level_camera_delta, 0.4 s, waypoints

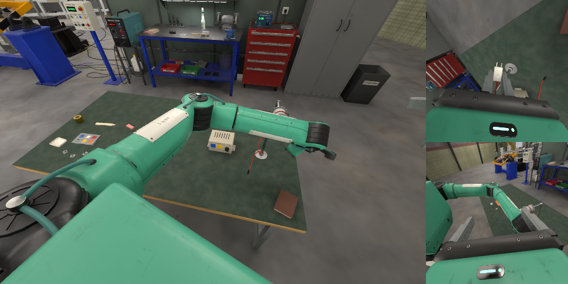R 364 180 222, -84 25 48, 50 0 87, 110. L 343 527 474, 15 83 54, -74 46 -50, 17. Camera 1563, 0 72 69, 100 0 0

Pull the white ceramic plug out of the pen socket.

R500500500500500500500 L450575513507522518483
